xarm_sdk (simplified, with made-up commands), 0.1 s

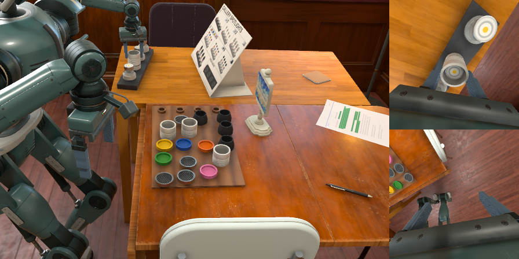R 399 -330 319, 1 0 -100, 0 -100 0, 110. L 151 606 91, -1 1 -100, -91 -42 0, 54. Base. Camera 693 -911 838, -13 80 -58, 98 20 5
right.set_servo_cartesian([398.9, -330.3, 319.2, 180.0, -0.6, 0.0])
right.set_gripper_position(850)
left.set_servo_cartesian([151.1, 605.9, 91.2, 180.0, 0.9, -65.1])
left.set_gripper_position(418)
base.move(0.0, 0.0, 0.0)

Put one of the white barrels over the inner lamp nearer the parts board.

right.set_servo_cartesian([399.5, -330.5, 319.1, 180.0, -0.6, 0.0])
left.set_servo_cartesian([155.5, 601.3, 89.5, 179.9, 0.4, -93.3])
left.set_gripper_position(344)
base.move(-0.1, -0.1, 0.0)
